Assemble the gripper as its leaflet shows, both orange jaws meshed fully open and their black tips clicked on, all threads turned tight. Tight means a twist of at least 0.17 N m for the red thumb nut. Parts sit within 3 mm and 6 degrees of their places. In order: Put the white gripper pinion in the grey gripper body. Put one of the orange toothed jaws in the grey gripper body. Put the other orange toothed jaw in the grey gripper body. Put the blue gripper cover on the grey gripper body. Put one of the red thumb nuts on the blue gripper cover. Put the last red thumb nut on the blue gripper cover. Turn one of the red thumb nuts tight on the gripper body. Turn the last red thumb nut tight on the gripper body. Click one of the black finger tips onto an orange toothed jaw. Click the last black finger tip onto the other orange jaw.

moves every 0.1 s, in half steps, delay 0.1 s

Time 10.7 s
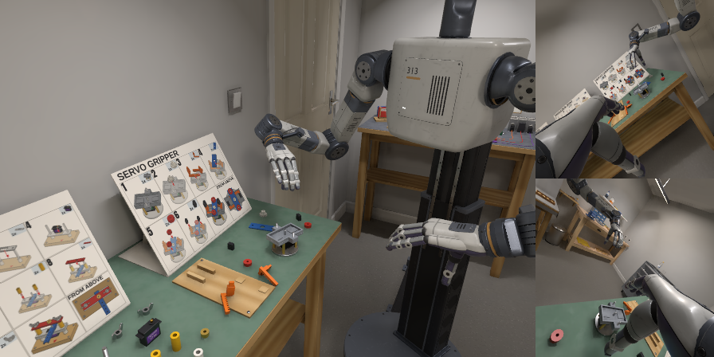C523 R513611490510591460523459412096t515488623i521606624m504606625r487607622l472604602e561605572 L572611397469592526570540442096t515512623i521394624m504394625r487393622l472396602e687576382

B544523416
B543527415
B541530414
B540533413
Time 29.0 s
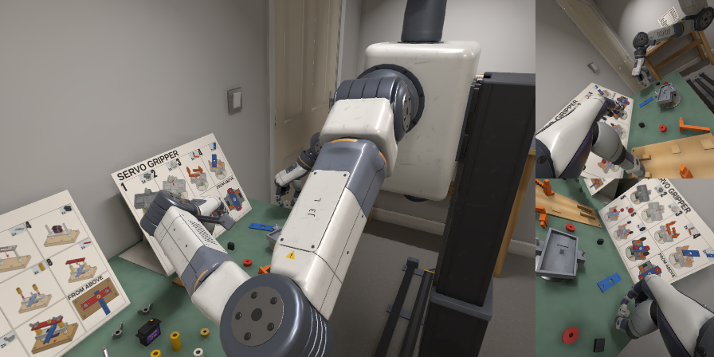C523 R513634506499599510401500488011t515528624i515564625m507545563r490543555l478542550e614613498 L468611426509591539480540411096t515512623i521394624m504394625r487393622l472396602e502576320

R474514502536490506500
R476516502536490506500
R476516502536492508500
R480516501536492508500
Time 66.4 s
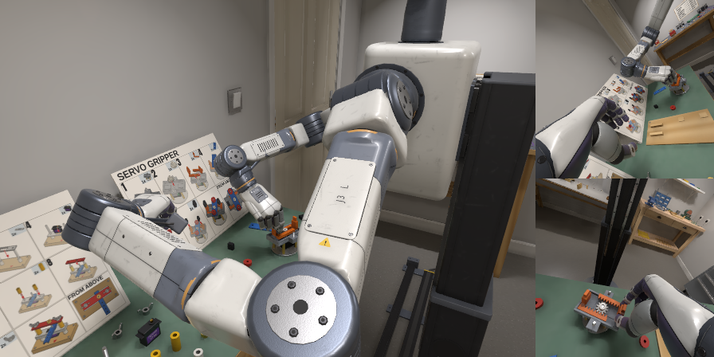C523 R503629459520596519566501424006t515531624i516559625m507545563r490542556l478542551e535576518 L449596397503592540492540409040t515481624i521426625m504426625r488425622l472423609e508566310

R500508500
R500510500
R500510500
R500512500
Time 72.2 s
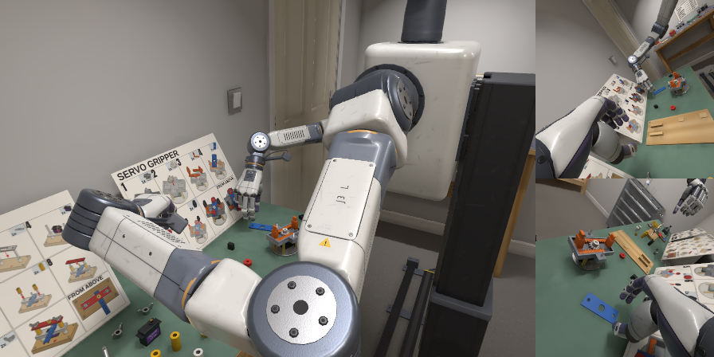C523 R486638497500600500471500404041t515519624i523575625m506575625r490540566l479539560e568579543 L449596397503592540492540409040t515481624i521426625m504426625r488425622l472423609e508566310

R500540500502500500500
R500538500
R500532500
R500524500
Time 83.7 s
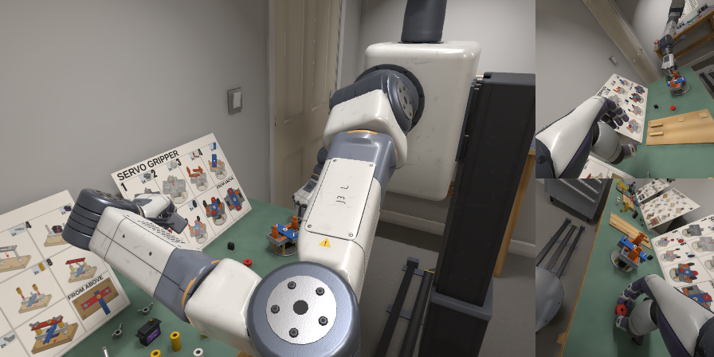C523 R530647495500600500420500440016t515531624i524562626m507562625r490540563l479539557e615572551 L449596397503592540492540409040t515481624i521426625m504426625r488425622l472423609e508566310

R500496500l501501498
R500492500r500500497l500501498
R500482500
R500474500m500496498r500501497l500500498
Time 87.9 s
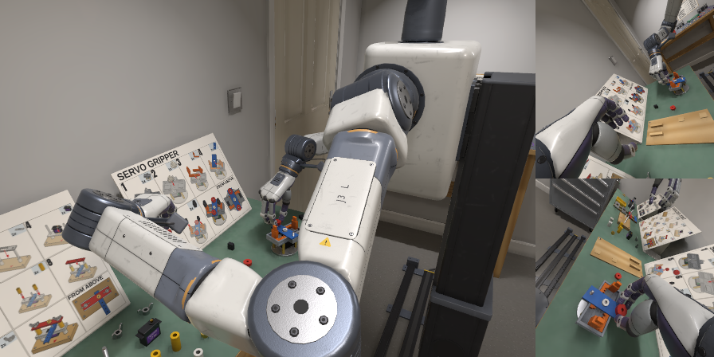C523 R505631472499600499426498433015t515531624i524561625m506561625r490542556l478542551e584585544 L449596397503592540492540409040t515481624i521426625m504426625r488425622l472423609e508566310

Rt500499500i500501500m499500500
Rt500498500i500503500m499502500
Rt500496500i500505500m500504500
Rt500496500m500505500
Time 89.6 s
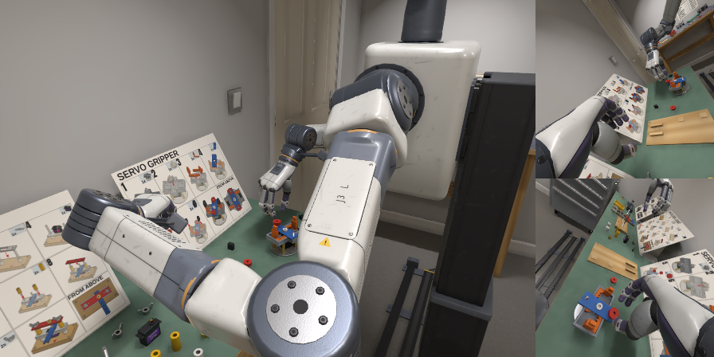C523 R505622472499600499426498433027t515525624i524568625m506568625r490541565l478540559e582583545 L449596397503592540492540409040t515481624i521426625m504426625r488425622l472423609e508566310

R485494480
R469490461500498500500i500503500
R451490439500496500500
R439494425
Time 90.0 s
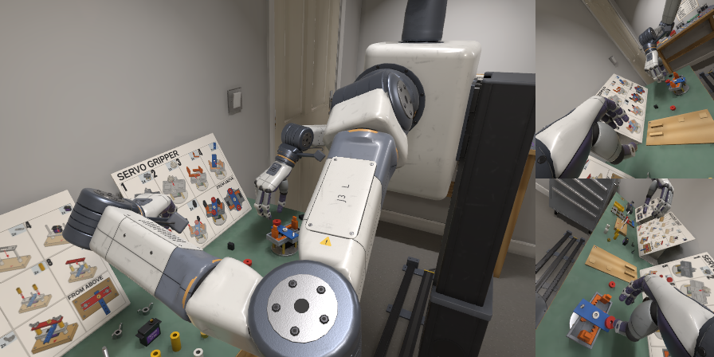C523 R501621467499600499426498433033t514523624i524571625m506572625r490540566l479539560e578584543 L449595397503592540492540409040t515481624i521426625m504426625r488425622l472423609e508566310

R434508418502496500500
R438524419
R448546432500496500500
R461562450500496500500
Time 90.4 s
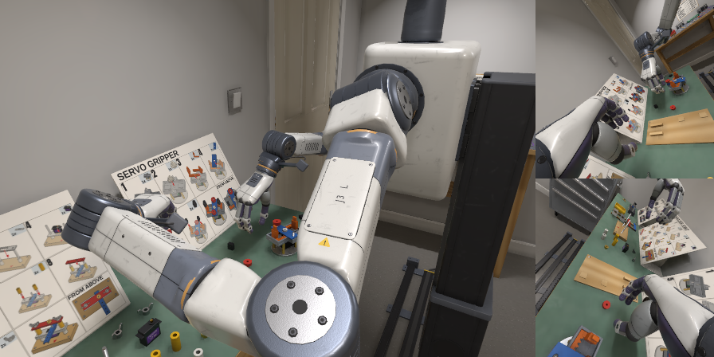C523 R488624452500600500428500431034t514523624i524571625m506572625r490540566l479539560e561589531 L449596397503592540492540409040t515481624i521426625m504426625r488425622l472423609e508566310

R479568473
R492562489500498500500
R500540498
R500516500
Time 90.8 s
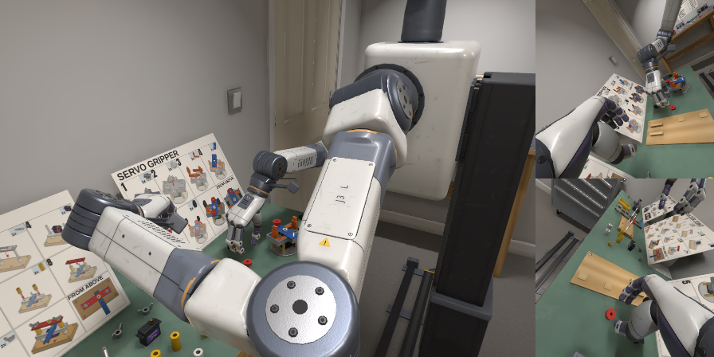C523 R484636447500600500429500429034t514523624i524571625m506572625r490540566l479539560e557593524 L449596397503592540492540409040t515481624i521426625m504426625r488425622l472423609e508566310

hold
R500500500
hold
R500508500
R500524500
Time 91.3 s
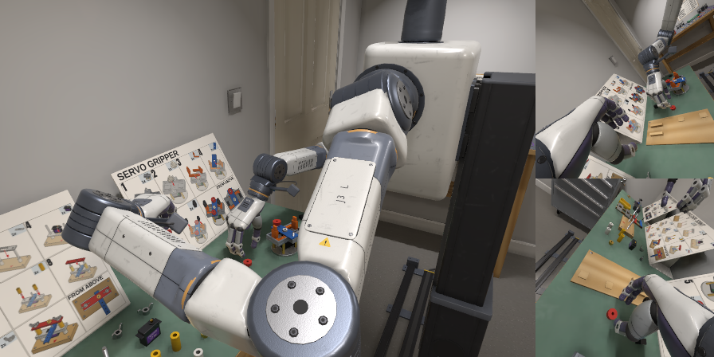C523 R484637447500600500429500429034t514523624i524571625m506572625r490540566l479539560e558593523 L449596397503592540492540409040t515481624i521426625m504426625r488425622l472423609e508566310

R500536500
R500540500e506508497
R500536500500500502500e504506497
R500530502
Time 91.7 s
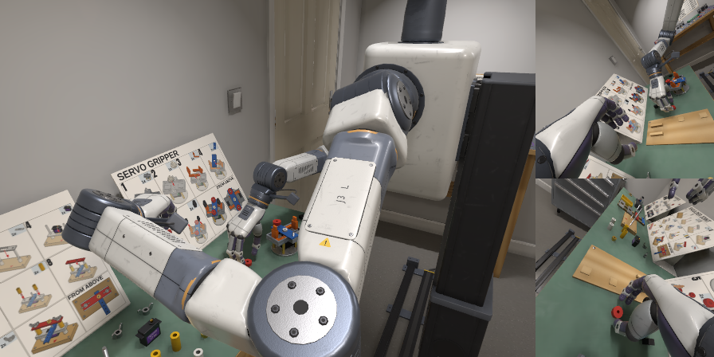C523 R484644446500600500429500429034t514523624i524571625m506572625r490540566l479539560e559595522 L449596397503592540492540409040t515481624i521426625m504426625r488425622l472423609e508566310

R500520502
hold
hold
hold
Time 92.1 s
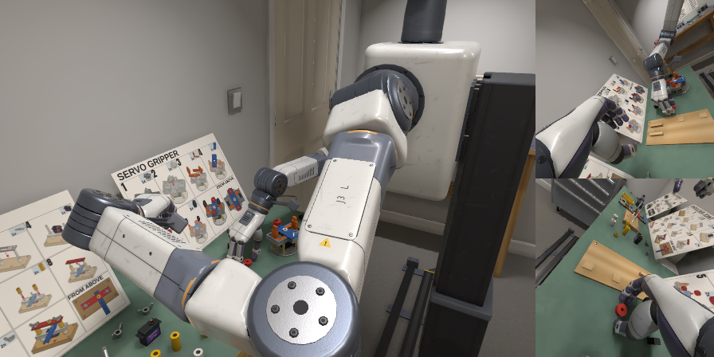C523 R484647447499600500429500429034t514523624i524571625m506572625r490540566l479539560e560596522 L449596397503592540492540409040t515481624i521426625m504426625r488425622l472423609e508566310

Rt501506500i500495500m500495500
hold
Ri500495500m500495500
Rt500504500i500495500m500495500
Rt500504500i500495500m500495500
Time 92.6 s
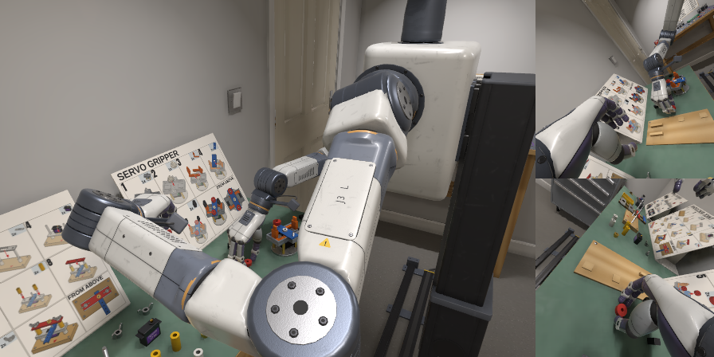C523 R484647447499600500429500429023t515528624i524566625m506566625r490540566l479539560e560596522 L449596397503592540492540409040t515481624i521426625m504426625r488425622l472423609e508566310

Ri500495500m500495500
Rt500499500i500494500m500499500
Rt500504499i499498499m500498499
Rt501510497i499497498m500497498r500500498l500500498
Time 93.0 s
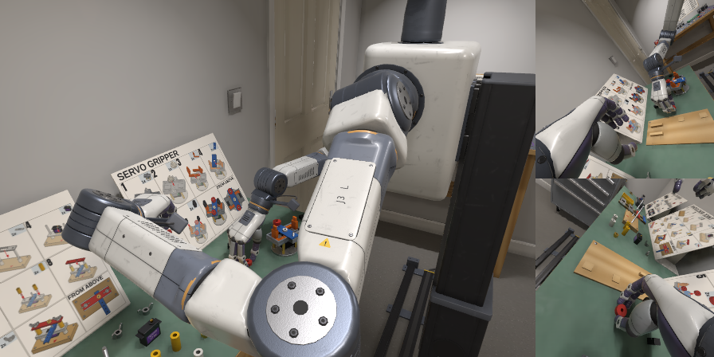C523 R484647447499600500429500429018t515529625i524561626m506563626r490540566l479539560e560596522 L449596397503592540492540409040t515481624i521426625m504426625r488425622l472423609e508566310

Rt501512496m500496498r500500497l501500497
Rt501511497i499496499
Ri499495499r500500497l501501497
R500498500t500509498m500495498r500500497
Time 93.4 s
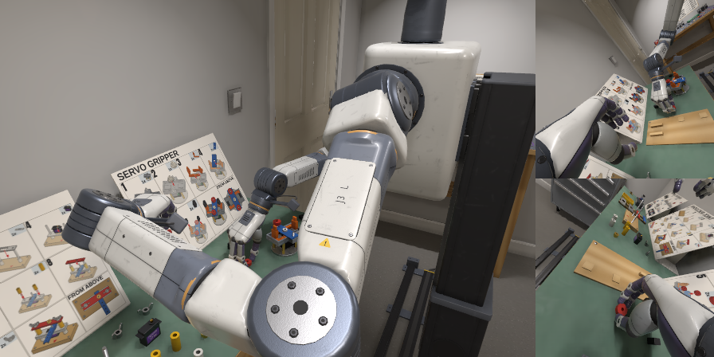C523 R484647447499600500429500429016t515532624i524563625m506563625r490540563l479539557e560596522 L449596397503592540492540409040t515481624i521426625m504426625r488425622l472423609e508566310

R500494500i499494498l500500498
R500486500r500500497l500500498
R500478500t501510497l500500498
R500468500r500501497l500501498
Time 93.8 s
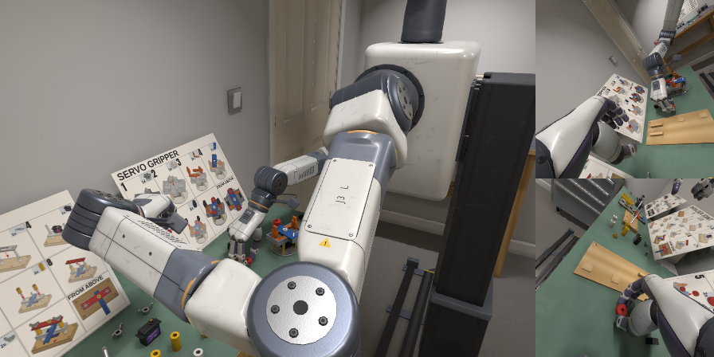C523 R484645447500600500429500429016t515531624i524562625m506563625r490540559l479540554e559595522 L449596397503592540492540409040t515481624i521426625m504426625r488425622l472423609e508566310

R500460498t502511497m500495498l500501498
R500464500
R500478500m500494498r499501499l500501499
Rt501512497i499494498l500501499
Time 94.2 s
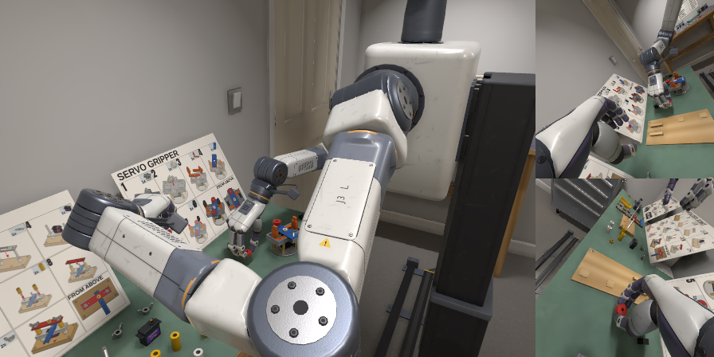C523 R484638447499600500429500429016t515531624i524562625m506562625r490541557l478541552e558594523 L449596397503592540492540409040t515481624i521426625m504426625r488425622l472423609e508566310

Rr500501499
hold
R500496500t501513496r500502499
R504474501500494500500
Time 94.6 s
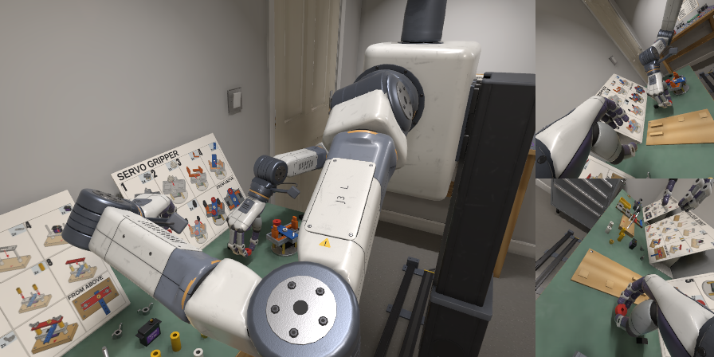C523 R484638447500600500429500429015t515532624i524562625m506562625r490542556l478542551e558593524 L449596397503592540492540409040t515481624i521426625m504426625r488425622l472423609e508566310

R513448506500488500500i499493498
R535428514500484500500
R557420523500482500500
R578426532500482500500
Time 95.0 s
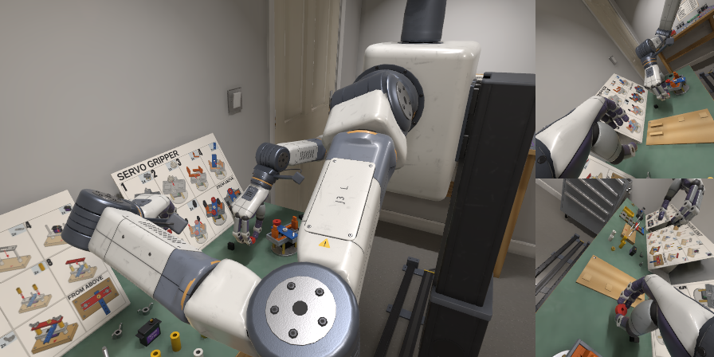C523 R489628448499600500435499424015t515532624i525562625m506562625r490543556l478542551e557590527 L449596397503592540492540409040t515481624i521426625m504426625r488425622l472423609e508566310

R591442537498482500500
R600466542498480500500
R598492540500480500500
R580526531500480498500
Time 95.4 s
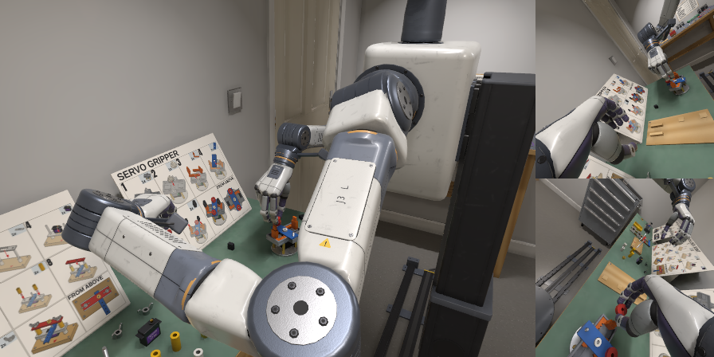C523 R506617456498600499445498416015t515532624i525562625m506562625r490543556l478542551e567584539 L449596397503591540492540409040t515481624i521426625m504426625r488425622l472423609e508566310

R554550521500482498500
R526556512500488498500
R509546505500494500500
R502526500
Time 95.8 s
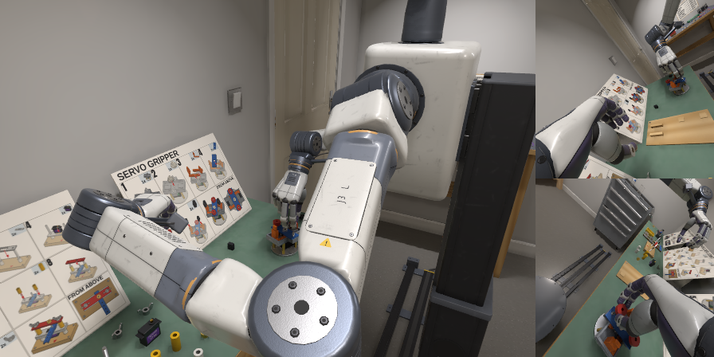C523 R516626459498600499454498411015t515532624i525562625m506562625r490543556l478542551e579583544 L449596397503592540492540409040t515481624i521426625m504426625r488425622l472423609e508566310

R500510500500498500500
hold
hold
hold
hold
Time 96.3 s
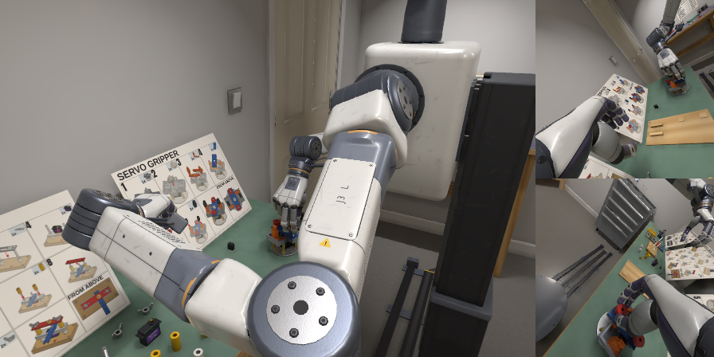C523 R516628459498600499455498411015t515532624i525562625m506562625r490543556l478542551e579584544 L449596397503592540492540409040t515481624i521426625m504426625r488425622l472423609e508566310

R500500502500502502500
hold
R500502500t503513496i498493498m500493497
R500504500
R500508500
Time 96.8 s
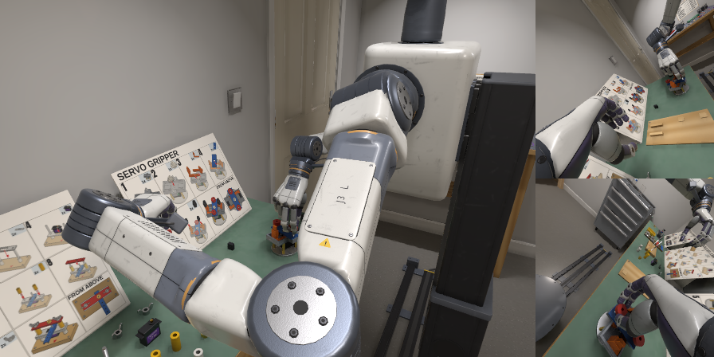C523 R516628460497600499454498411015t515532624i524562625m506562625r490543556l478542551e580584544 L449596397503592540492540409040t515481624i521426625m504426625r488425622l472423609e508566310

R500510500
R500510500
R500508500
R500508500
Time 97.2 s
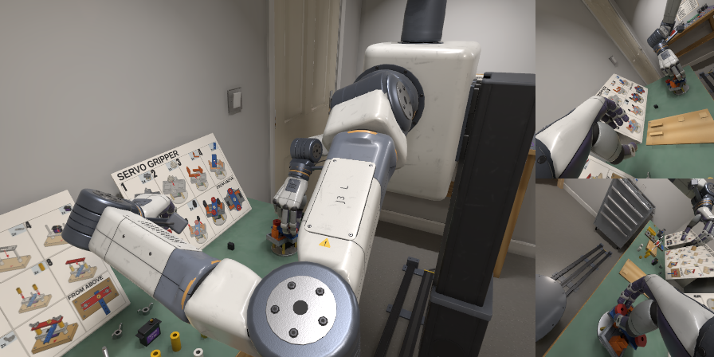C523 R516630460497600499454498411015t517532624i524562625m507562625r490543556l478542551e581585544 L449596397503592540492540409040t515481624i521426625m504426625r488425622l472423609e508566310

Rt500513496m499494498
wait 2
Rt500507498i499496499m500497499
Rt501500500i501500500m501500500
Rt500498500i500502500m501502500
Rt500496500i500504500m500504500
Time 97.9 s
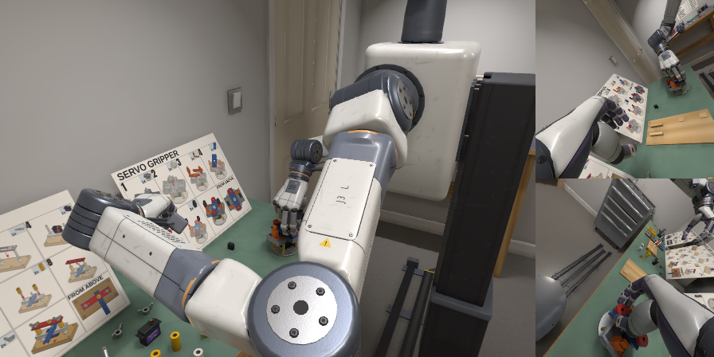C523 R516631459497600499454498411017t516530624i525563625m506563625r490543556l478542551e581585543 L449596397503592540492540409040t515481624i521426625m504426625r488425622l472423609e508566310

Ri500504500m500504500
Ri500503500
Rt500498500r500499502l500499501
Rt499499500m500501500r500498506l501498505
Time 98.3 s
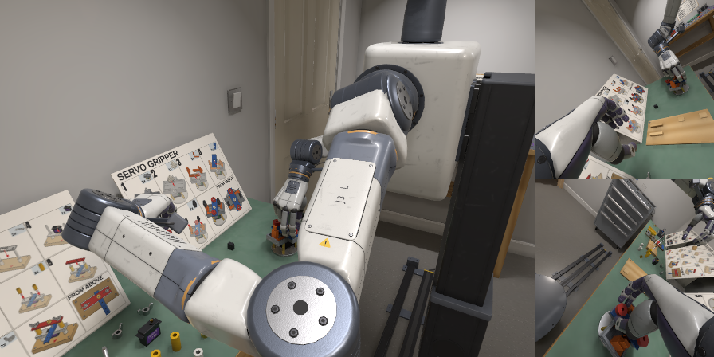C523 R516631460497600499454498411024t516527624i524567625m506567625r490543556l478542551e581585543 L449596397503592540492540409040t515481624i521426625m504426625r488425622l472423609e508566310

R500492500r500498504l500499504
R500476500r500498506l500499503
R500462500r500499505l501498503
R500456500i499501500r500499505
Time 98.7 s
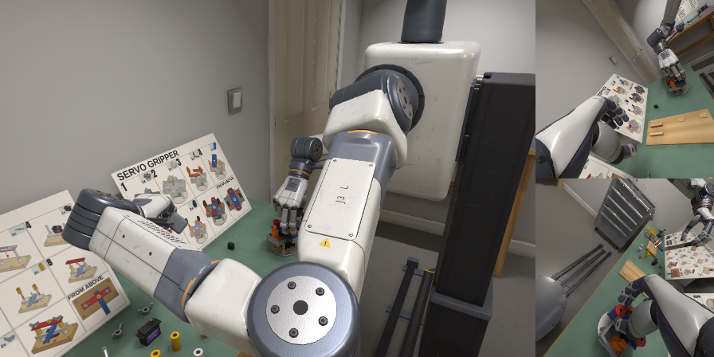C523 R516628460497600499454498411026t515526624i524567625m506567625r490540562l478540555e580585544 L449596397503592540492540409040t515481624i521426625m504426625r488425622l472423609e508566310

R500464500r500500502l501499502
R500480500r500500501l500500501
R500494500
Rl500501501
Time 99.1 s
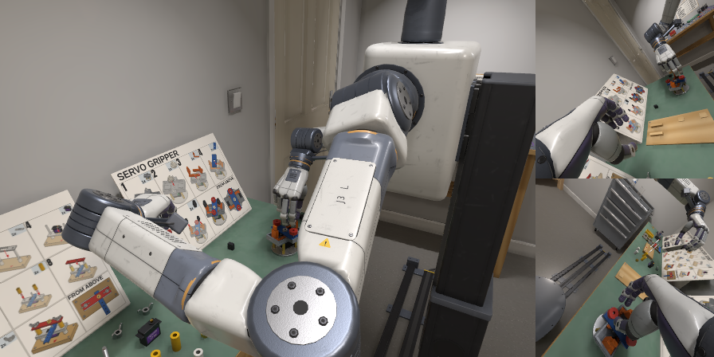C523 R516622460497600499454498411026t515526624i523568625m506567625r490540566l479538558e579583545 L449596397503592540492540409040t515481624i521426625m504426625r488425622l472423609e508566310

hold
Rl500501501
Lt500503501i500495502m500498501r500501499
Lt500513502i501485502m500490502r500514494l501506499
Lt500523501i502479501m501479502r501530476l504525491
Lt500526498i502476498m502473500r502532458l507538470
